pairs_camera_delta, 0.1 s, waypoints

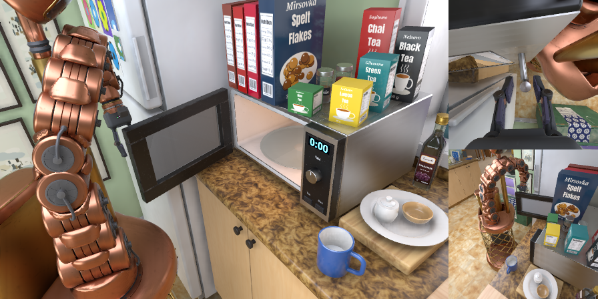R -301 1 977, 32 93 20, -78 38 -50, 38. Camera 657, -9 -85 -52

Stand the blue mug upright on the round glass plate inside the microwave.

position x=-9 y=-39 z=-6 rotation rx=+9.5 ry=-14.9 rz=+2.6
